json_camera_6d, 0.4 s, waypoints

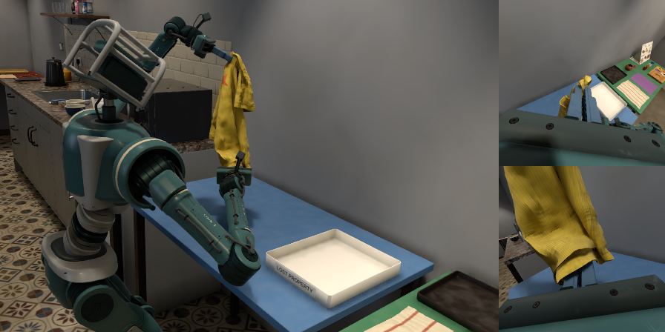R -45 2 1513, 4 -32 95, 100 5 -2, 3. L -69 -368 1493, 88 48 5, -11 30 -95, 4. Base. Camera 1507, 5 -95 -31
{"right": {"position": [-0.045, 0.002, 1.513], "rotation": [0.043, -0.946, -0.322, 0.998, 0.054, -0.023], "gripper": 0.003}, "left": {"position": [-0.069, -0.368, 1.493], "rotation": [0.466, -0.825, -0.320, -0.112, 0.303, -0.946], "gripper": 0.004}, "base": [0.000, 0.000, 0.000]}

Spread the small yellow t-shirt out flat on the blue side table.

{"right": {"position": [-0.016, -0.037, 1.462], "rotation": [0.055, -0.979, -0.198, 0.998, 0.060, -0.022], "gripper": 0.005}, "left": {"position": [-0.098, -0.358, 1.535], "rotation": [0.468, -0.824, -0.318, -0.112, 0.302, -0.947], "gripper": 0.002}, "base": [0.000, 0.000, 0.000]}
